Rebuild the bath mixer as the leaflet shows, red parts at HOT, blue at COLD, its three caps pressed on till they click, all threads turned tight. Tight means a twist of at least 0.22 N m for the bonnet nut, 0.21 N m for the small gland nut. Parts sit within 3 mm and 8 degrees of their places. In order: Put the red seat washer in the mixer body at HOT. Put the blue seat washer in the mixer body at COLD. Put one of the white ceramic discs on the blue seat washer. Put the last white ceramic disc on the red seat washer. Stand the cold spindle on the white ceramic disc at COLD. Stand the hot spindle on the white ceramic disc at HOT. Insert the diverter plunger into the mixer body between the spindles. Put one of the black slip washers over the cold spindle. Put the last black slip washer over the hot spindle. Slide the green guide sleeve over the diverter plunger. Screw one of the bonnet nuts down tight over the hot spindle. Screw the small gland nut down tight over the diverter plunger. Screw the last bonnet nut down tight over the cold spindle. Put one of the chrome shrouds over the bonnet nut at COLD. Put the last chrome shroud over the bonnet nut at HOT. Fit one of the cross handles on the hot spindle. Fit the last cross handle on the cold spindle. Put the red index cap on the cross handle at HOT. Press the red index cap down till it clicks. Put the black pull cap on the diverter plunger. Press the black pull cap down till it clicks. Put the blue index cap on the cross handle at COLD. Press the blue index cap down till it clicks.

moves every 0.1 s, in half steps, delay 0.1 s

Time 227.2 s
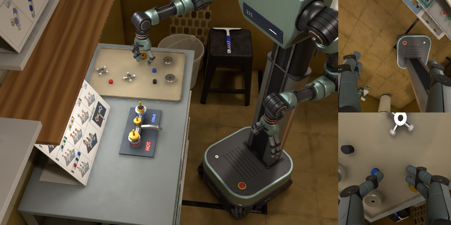C549 R468834621500600500420500560044t500469646i512530647m488530647e536773662 L597837498500600502452498588126t500575645i512426647m488426647e667782535

hold
hold
hold
hold
R500498508500480500500
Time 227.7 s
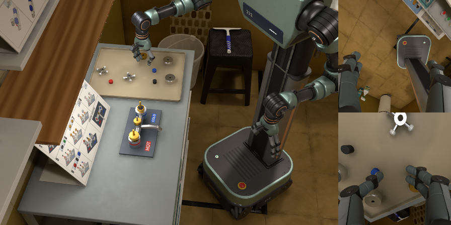C549 R468834621500600500420500560044t500469646i512530647m488530647e536773662 L597837498500600502452498588126t500575645i512426647m488426647e667782535

R499498520500460500500
R499500534500442502500
R498500542500430502500
R496500552500426500500
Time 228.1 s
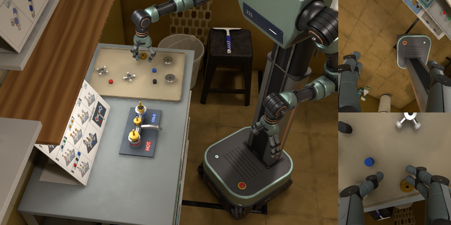C549 R467834627500600500403500524044t500469646i512530647m488530647e536769668 L597837498500600502452498588126t500575645i512426647m488426647e667782535

R496500560500424500500
R496502556500424500500
R498502546500426500500
R499504534500434500500
